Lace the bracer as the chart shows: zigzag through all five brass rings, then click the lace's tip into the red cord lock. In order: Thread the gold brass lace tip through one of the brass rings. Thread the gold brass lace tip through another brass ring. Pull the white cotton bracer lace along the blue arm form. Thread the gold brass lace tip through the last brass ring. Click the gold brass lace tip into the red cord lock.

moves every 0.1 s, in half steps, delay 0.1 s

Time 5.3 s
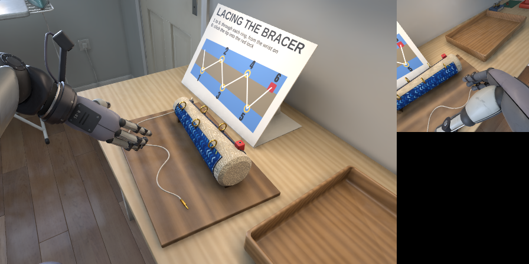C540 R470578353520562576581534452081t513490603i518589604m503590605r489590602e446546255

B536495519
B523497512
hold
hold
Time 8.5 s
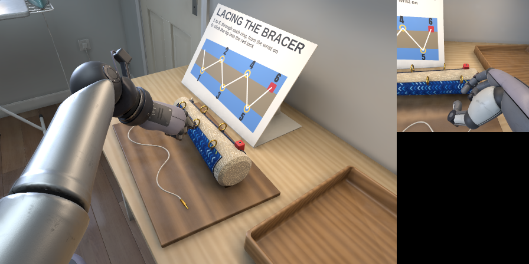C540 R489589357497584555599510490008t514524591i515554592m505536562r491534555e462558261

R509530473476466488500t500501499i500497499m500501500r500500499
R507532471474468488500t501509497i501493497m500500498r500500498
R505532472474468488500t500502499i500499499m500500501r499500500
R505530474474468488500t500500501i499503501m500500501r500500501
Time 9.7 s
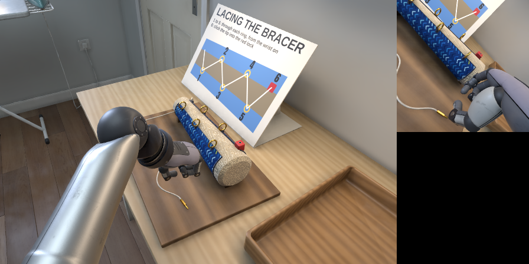C540 R493606341497600508587499549007t514525591i515553591m505537562r492534555e457574253

R503514489488484493500
R500508494493490496500
hold
hold
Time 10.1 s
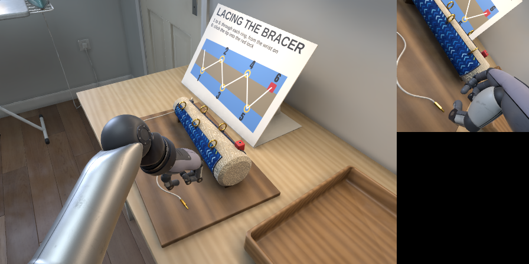C540 R494609338500600501582500557007t514525591i515553591m505537562r492534555e456576252

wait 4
R497498503
hold
hold
hold
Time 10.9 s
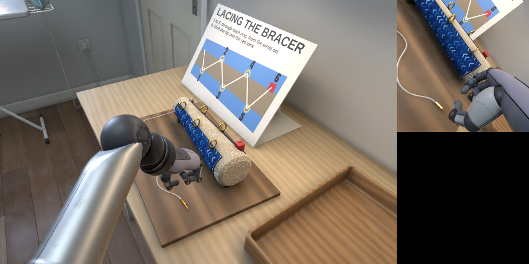C540 R494609338500600500582500557007t514525591i515553591m505537562r492534555e456576252

R499514502
R499532502
R497552503
R496562501
R496562501
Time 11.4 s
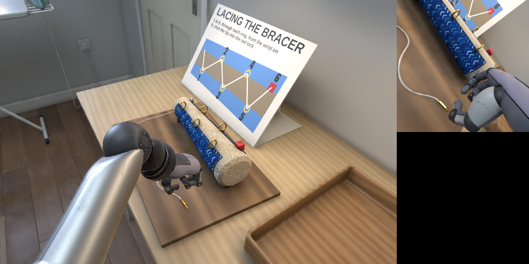C540 R494614339500600500582500557007t514525591i515553591m505537562r492534555e456577252

R496554501500502500500
R497542503
R497530503
R499516502
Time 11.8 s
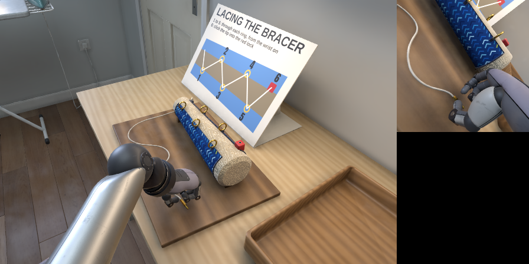C540 R493624339500600501582500557007t514525591i515553591m505537562r492534555e455578252

hold
R500502500
hold
hold
hold
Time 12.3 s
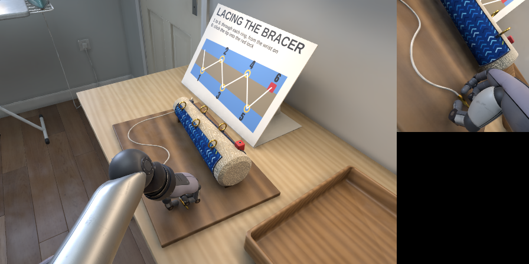C540 R493626339500600501583500556007t514525590i515553591m505537562r492534555e455578252

hold
Rt500499500i500501501
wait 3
Rt500505500i500496500
hold
R500502500i500495500
Ri500496500
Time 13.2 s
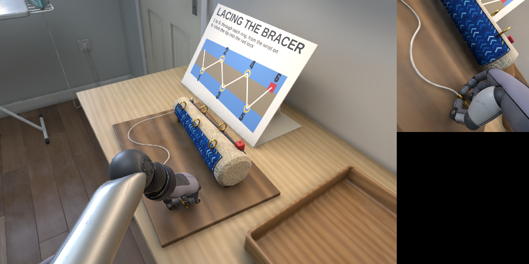C540 R493626339500600501583500556002t514529590i515550591m505537562r492534555e455578252

Rt500502500i500496501
Ri500496501
Rt500503500i500496500
Rt500504500i500496500
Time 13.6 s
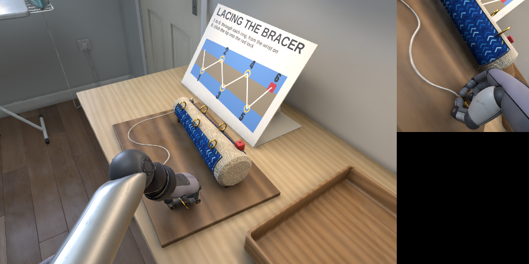C540 R493626339500600501583500556000t514530591i516546592m505537562r492534555e455578252

Rt500501499i500499499
Rt501502498i501497498m500500498r500500498
Rm500500497
Rt501503499r500500497
Rt500503499i500497499m500500497
Rr500500498
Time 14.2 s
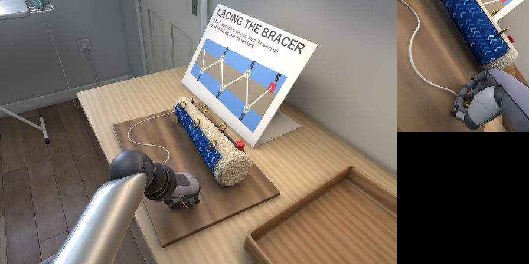C540 R493626338500600501583500556000t515531590i516545591m505537560r492534553e455578252

Rm500500497r500500498
hold
hold
Rm500500499r500501499
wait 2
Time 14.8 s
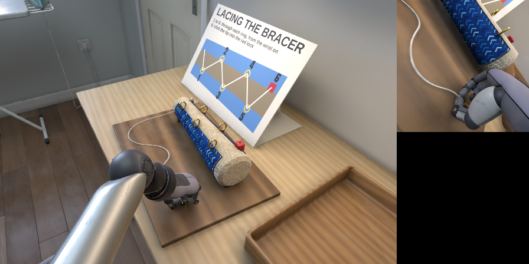C540 R493626339500600501583500556000t515531590i516545591m505537556r492535550e455578252

R498494501
R499486502
R496474507
R494466514499502498500
R484454531501508496500
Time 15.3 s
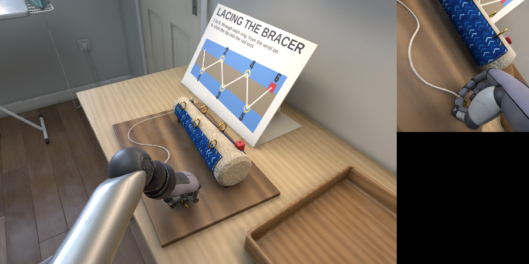C540 R493624339500600500583500556000t515531590i516545591m505537556r492535550e455578252

R476442548502512493500
R469434560504516491500
R469432569506518490500
R470434579505518488500
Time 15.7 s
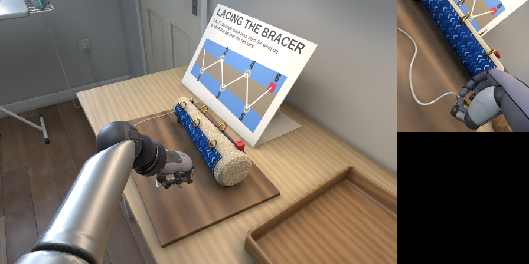C540 R490615346504600502586496551000t515531590i516545591m505537556r492535550e461567258

R474438588506516486500
R480446601508514483500
R487454609509514481500
R490460615509512481500e510434634
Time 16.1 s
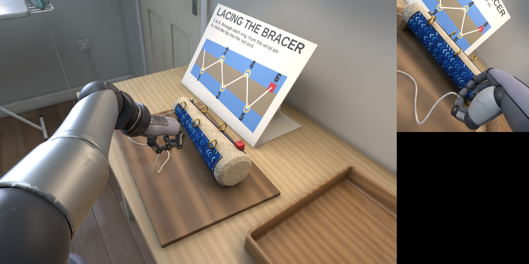C540 R486604361513599504590487541000t515532590i516545591m505537556r492535550e466547275

R490462615509512481500e501452632
R491464610509510481500e493464626
R491468602507510481500e488474613
R491474581506508486500
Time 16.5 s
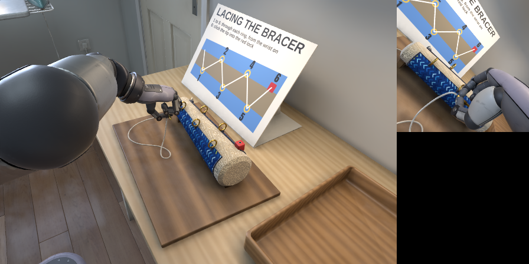C540 R485597381525597508591474533000t515532590i516545591m505537556r492535550e467536299

R494480560506506490500
R495488535
hold
R499498502501500498500
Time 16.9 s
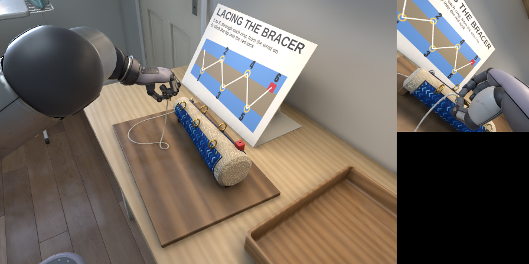C540 R484593394532594510590467528000t515532590i516545591m505537556r492535550e464534313

hold
hold
hold
R498498501
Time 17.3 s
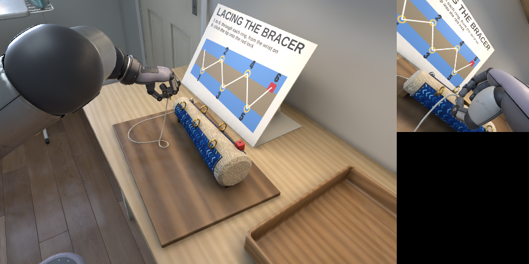C540 R484593394533594511590466528000t515532590i516545591m505537556r492535550e464534313

hold
hold
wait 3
R499504513503500497500
R500512529507500494500
